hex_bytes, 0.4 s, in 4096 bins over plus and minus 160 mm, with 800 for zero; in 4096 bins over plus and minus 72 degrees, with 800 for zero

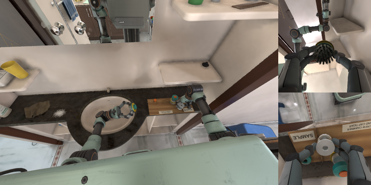R 357 734 383, 0 100 3, -100 0 2, 35, tips 0 -26 145, 12 26 146, -12 26 146. L -54 593 292, 92 -37 13, -20 -16 97, 39, tips 0 28 145, 12 -28 146, -12 -27 146. Base. Camera 1604, 0 82 58, 100 0 0

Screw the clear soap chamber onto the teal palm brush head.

8449445E0764813762D76800800800800800800800800800800800800800800800CED800800800800800800800800800800800800
